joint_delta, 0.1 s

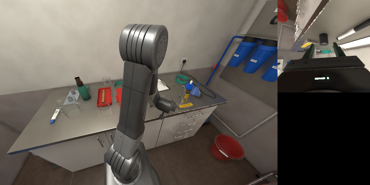R joints 48 27 120 0 -14 0, 323 -394 65, 49 -55 -68, 74 67 -1, 64. Torso joints 459. Base. Camera -88 -25 610, 74 -22 -64, -28 -96 0

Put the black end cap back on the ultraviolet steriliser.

R500531483500487500500 B500500500
